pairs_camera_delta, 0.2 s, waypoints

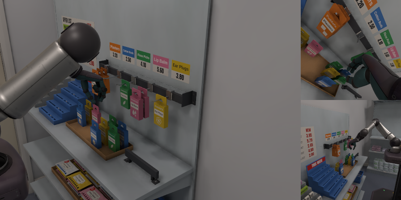R -218 -2 1135, 22 95 23, 76 -32 56, 14, tips 15 32 124, 24 61 125, 7 61 125, -10 40 66, -22 39 59. Base. Camera 642, 1 -93 -37

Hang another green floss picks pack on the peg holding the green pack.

position x=+34 y=+48 z=-8 rotation rx=-1.5 ry=-0.1 rz=+1.6 thumb thumb_x=+0 thumb_y=+0 thumb_z=+0 index index_x=+0 index_y=+0 index_z=+0 middle middle_x=+0 middle_y=+0 middle_z=+0 ring ring_x=+0 ring_y=+0 ring_z=-1 little little_x=+1 little_y=+0 little_z=-1
